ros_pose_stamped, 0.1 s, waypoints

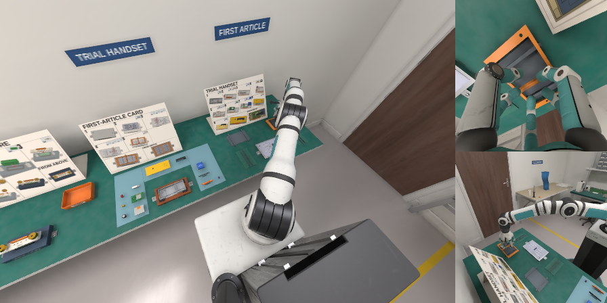R 606 -527 60, 3 -3 -100, 1 -100 3, 44, tips 0 -34 146, 27 -9 145, 16 23 145, -16 23 145, -26 -9 145. Base. Camera 9 154 817, 52 -24 -82, -41 -91 0
pose: {position: {x: 0.6056, y: -0.5266, z: 0.0603}, orientation: {x: 1.000, y: 0.007, z: 0.017, w: 0.015}}
gripper: {position: 0.0440}
thumb: {thumb_x: 0.0000, thumb_y: -0.0337, thumb_z: 0.1457}
index: {index_x: 0.0268, index_y: -0.0087, index_z: 0.1450}
middle: {middle_x: 0.0164, middle_y: 0.0229, middle_z: 0.1451}
ring: {ring_x: -0.0164, ring_y: 0.0227, ring_z: 0.1449}
little: {little_x: -0.0265, little_y: -0.0087, little_z: 0.1450}
base: {forward: 0.0000, left: 0.0000, turn_left: 0.000}

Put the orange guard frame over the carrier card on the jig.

pose: {position: {x: 0.6054, y: -0.5270, z: 0.0413}, orientation: {x: 1.000, y: 0.007, z: -0.001, w: 0.001}}
gripper: {position: 0.0500}
thumb: {thumb_x: 0.0000, thumb_y: -0.0333, thumb_z: 0.1467}
index: {index_x: 0.0304, index_y: -0.0099, index_z: 0.1458}
middle: {middle_x: 0.0189, middle_y: 0.0262, middle_z: 0.1460}
ring: {ring_x: -0.0189, ring_y: 0.0260, ring_z: 0.1457}
little: {little_x: -0.0307, little_y: -0.0099, little_z: 0.1460}
base: {forward: 0.0001, left: 0.0001, turn_left: 0.001}
